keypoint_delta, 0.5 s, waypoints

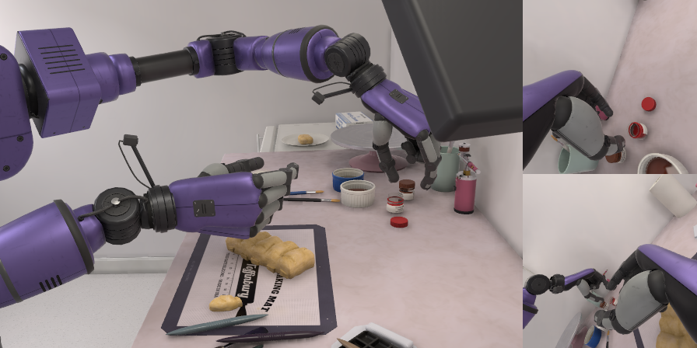R 5 327 1000, 56 0 83, 83 0 -56, 37, tips 26 38 218, 26 126 219, 11 76 130, -17 70 116, -37 68 105. L 340 419 1138, 16 97 17, -72 0 69, 34, tips 27 -40 217, 27 -124 219, 11 -76 130, -17 -70 115, -38 -68 104. Camera 506, -2 32 95, 100 6 0

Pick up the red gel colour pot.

R500500500505501497497501502t500500499i500500500m500500500r500500500l500500500 L502497518506506486455507447t500500500i500500500m500500500r500500500l500500500
